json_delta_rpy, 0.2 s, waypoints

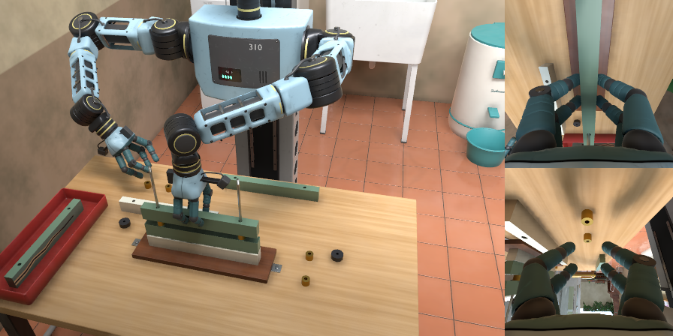R 306 -247 76, 0 67 -74, -100 0 0, 36, tips 18 -26 131, 19 26 131, -19 26 131, -19 -26 131. L 524 -10 131, -1 0 -100, 100 -1 -1, 16, tips 19 16 130, 19 -16 130, -19 -16 130, -19 16 130. Base. Camera 1229 345 839, -77 -23 -60, -26 96 -4

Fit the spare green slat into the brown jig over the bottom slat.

{"right": {"position": {"x": 0.2, "y": 0.0, "z": 0.0}, "thumb": {"thumb_x": 0.0, "thumb_y": 0.8, "thumb_z": 0.2}, "index": {"index_x": 0.0, "index_y": 1.0, "index_z": -0.1}, "middle": {"middle_x": 0.0, "middle_y": 0.4, "middle_z": 0.0}, "ring": {"ring_x": 0.0, "ring_y": -0.1, "ring_z": -0.1}}, "left": {"position": {"x": -0.2, "y": -0.1, "z": -0.6}, "rotation": {"roll": -0.2, "pitch": 0.0, "yaw": 0.0}, "grip": 0.01, "thumb": {"thumb_x": -0.1, "thumb_y": -8.0, "thumb_z": -3.0}, "index": {"index_x": 0.0, "index_y": 15.0, "index_z": -7.0}, "middle": {"middle_x": 0.0, "middle_y": 15.0, "middle_z": -7.0}, "ring": {"ring_x": 0.0, "ring_y": -15.5, "ring_z": -7.0}}, "base": {"forward": -0.2, "left": 0.0, "turn_left": 0.0}}
